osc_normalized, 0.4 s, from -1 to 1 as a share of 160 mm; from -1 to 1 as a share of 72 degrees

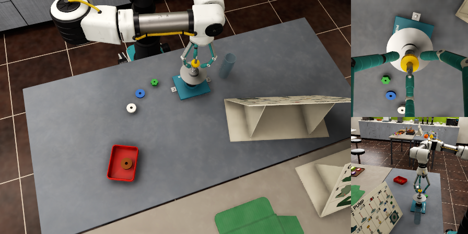R 488 23 995, 0 0 -100, 92 -39 0, 41, tips 0 -26 199, 23 14 199, -23 14 200. Base. Camera 934 -310 1791, -32 19 -93, 43 90 4

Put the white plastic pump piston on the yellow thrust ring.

[0.002, -0.003, 0.124, 0.000, 0.000, 0.000, 0.43, 0.000, -0.007, 0.000, 0.000, 0.000, 0.000, 0.000, 0.000, 0.000, 0.000, 0.000, 0.000]
